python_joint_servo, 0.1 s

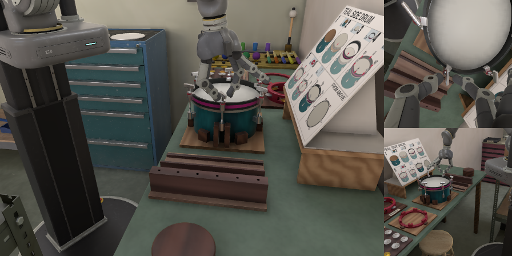R joints -23 32 6 113 -4 32 -46, 517 275 183, 7 14 -99, 45 88 16, 19, tips 0 -22 176, 30 124 157, 0 20 178, -30 122 159. Torso joints 891. Base. Camera 954 -342 468, -59 65 -47, 75 66 -2
arm.servo_j([-0.402, 0.561, 0.110, 1.973, -0.071, 0.554, -0.806])
arm.gripper.move(0.019)
arm.move_thumb(0.000, -0.022, 0.176)
arm.move_index(0.030, 0.124, 0.157)
arm.move_middle(0.000, 0.020, 0.178)
arm.move_ring(-0.030, 0.122, 0.159)
torso.move(0.891)
base.move(0.000, 0.000, 0.000)

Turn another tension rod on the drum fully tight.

arm.servo_j([-0.405, 0.560, 0.109, 1.975, -0.071, 0.552, -0.803])
arm.gripper.move(0.013)
arm.move_thumb(0.000, -0.017, 0.176)
arm.move_index(0.030, 0.124, 0.158)
arm.move_middle(0.000, 0.015, 0.178)
arm.move_ring(-0.030, 0.124, 0.157)
